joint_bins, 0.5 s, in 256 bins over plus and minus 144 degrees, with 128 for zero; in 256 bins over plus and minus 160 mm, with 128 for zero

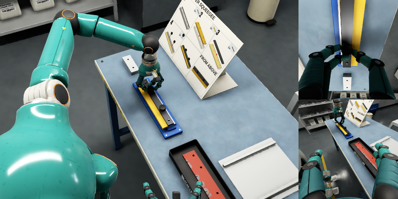R joints 30 32 -3 143 76 -82 80, 335 -46 242, 24 86 -45, 96 -26 2, 126, tips 0 -75 146, 12 74 147, -12 74 147. L joints 41 94 -45 101 -87 72 -150, 389 484 67, 0 -1 -100, -98 -18 0, 14, tips 0 17 145, 12 -24 147, -12 -4 142. Torso joints 472. Base. Camera 178 -421 1120, 14 62 -77, 98 -22 1

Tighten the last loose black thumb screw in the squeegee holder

128 128 128 128 128 128 128 255 128 128 128 128 128 128 128 128 128 128 128 128 128 128 128 128 150 128 149 129 128 112 128 128 97 131 128 128 128 128
